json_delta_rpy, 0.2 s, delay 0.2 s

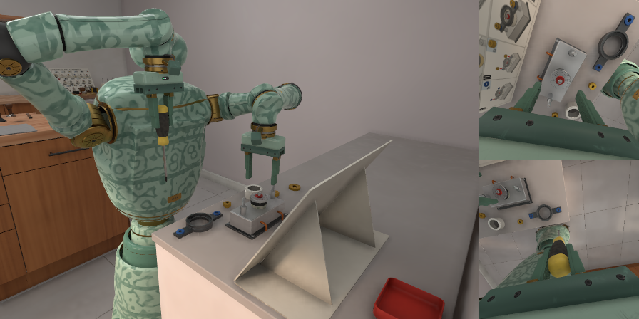R 334 -146 296, 0 1 -100, 6 -100 -1, 29. L 500 55 138, 0 0 -100, -98 -22 0, 67. Base. Camera 960 -550 447, -63 70 -32, 74 67 2

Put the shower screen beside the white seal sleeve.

{"right": {"position": {"x": -2.5, "y": -3.0, "z": 0.2}, "grip": 0.17}, "left": {"position": {"x": 0.1, "y": 0.0, "z": -0.4}}}
